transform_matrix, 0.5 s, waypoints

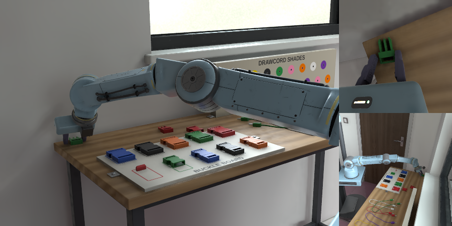R 889 -14 816, 54 -29 -79, -48 -88 0, 41. Base. Camera -1 738 1160, 58 -78 -24, -80 -60 -3
matrix: 0.690 -0.482 0.540 0.889 -0.381 -0.876 -0.294 -0.014 0.615 -0.003 -0.788 0.816; gripper: 0.041
base: 0.000 0.000 0.000

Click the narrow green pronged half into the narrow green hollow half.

matrix: 0.691 -0.481 0.540 0.888 -0.381 -0.877 -0.293 -0.013 0.614 -0.003 -0.789 0.816; gripper: 0.023
